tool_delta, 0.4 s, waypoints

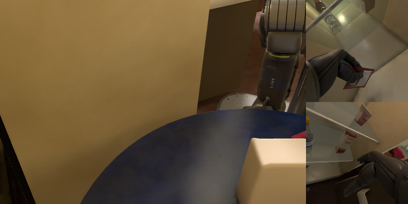R 73 331 1020, 0 100 0, -94 0 33, 81, tips 13 -10 103, 18 89 104, 3 90 105, -11 90 102, -24 88 86. L -26 833 819, -83 50 -26, 47 86 19, 6, tips 12 -26 103, 18 -45 105, 4 -45 104, -10 -45 101, -23 -42 92. Camera 1157, 0 64 77, 100 -1 0

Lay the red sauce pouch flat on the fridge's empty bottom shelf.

R500499499500500500500 L489470572503488497494t501490498i500505498m500506498r500500500l500500500
